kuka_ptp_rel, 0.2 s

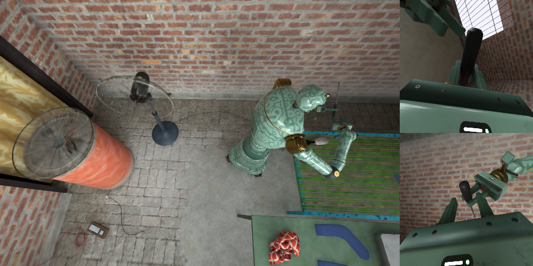R joints 67 34 -66 106 101 -47 -20, 488 32 1110, 20 89 -42, -97 13 -19, 44. L joints 4 7 -13 110 -38 22 82, 503 112 1114, 74 -42 52, 67 46 -58, 26. Torso joints 379. Base. Camera -524 -634 2359, -4 40 -91, 100 1 -4

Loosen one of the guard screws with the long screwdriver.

R: PTP_REL {A1 0.01, A2 0.03, A3 -0.02, A4 0.11, A5 -0.10, A6 0.02, A7 0.12}
L: PTP_REL {A1 -0.06, A2 0.01, A3 0.01, A4 0.09, A5 0.00, A6 -0.01, A7 0.00}
L: GRIP(0.5)
SET_base({forward -22.3, left 2.1, turn_left 1.49})
